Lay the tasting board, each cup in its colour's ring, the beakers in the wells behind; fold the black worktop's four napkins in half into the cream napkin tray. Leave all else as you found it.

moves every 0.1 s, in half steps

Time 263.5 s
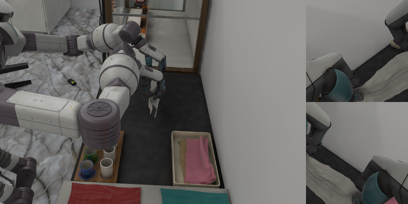C535 R510687528511599500599489502000t519546653i525564654m506562654e468635410 L512688573511599498401511512000t523453655i531436655m506440654e395683636

R548480440500500492500e481492444 L544478443500498490500
R545484439500498492500e480494445 L542486439499500492500
R543488437500498492500e477498441 L541490437498500490500
R543490435500500490500e478500445 L543490435498498488500
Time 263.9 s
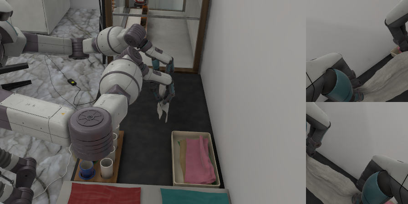C535 R521683513518598500598482503000t519546653i525564654m506562654e463633399 L523684559518598498402518511000t523453655i531436655m506440654e405682627

R540494433500500490500e475502442 L540494433500498490500
R540498433500500490500e473506442 L537500434500500490500
R540494433502500489500e471504442 L538492434500500488500
R536500432500498490500e472506446 L537500434498500490500
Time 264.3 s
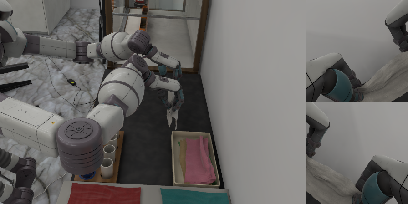C535 R530682499525597501597475503000t519546653i525564654m506562654e458634387 L532682545525597497404525511000t523453655i531436655m506440654e413684617

R538500432500498490500e470506447 L536500432498500490500
R540498431500500490500e468506447 L537498434500498488500
R538498432502500489500e469506455 L537496434500498488500
R536502432500500490500e469508455 L534502433498500490500
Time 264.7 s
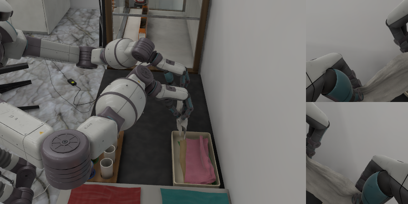C535 R538682486531595501595469503000t519545653i525564654m506562654e451635376 L539682532531595497406531510000t523453655i531436655m506440654e420685606

R538500432500500490500e470506457 L536500432498500490500
R538502432500498490500e468508457 L537502434500498490500
R538500432502498489500e468508461 L537502434500500488500
R538502432502500489500e469508463 L538500432499500486500
